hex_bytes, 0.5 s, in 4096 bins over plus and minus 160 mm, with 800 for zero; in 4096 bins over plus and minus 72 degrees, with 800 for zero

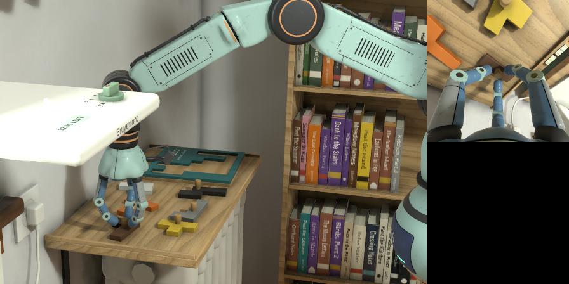R -166 569 1281, 0 100 -1, -22 0 -98, 26, tips 0 -21 147, 18 11 147, -18 11 147. Camera 1443, 0 31 95, 100 -1 0

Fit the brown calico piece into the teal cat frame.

8007FB83B800800800E0680083F8007D17E27FE82F7E27FE
